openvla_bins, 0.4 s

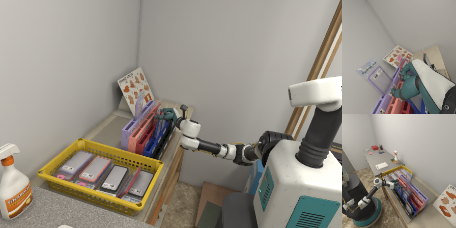R -65 1 1200, -95 1 31, 26 -52 81, 40, tips 17 20 125, 21 42 63, 2 108 125, -10 38 59, -21 38 54. Base. Camera 1650, 13 -88 -45

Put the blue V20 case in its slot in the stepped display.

124 134 131 128 128 128 68 128 128 128 128 128 128 128 128 128 128 128 128 128 128 128 128 128 128
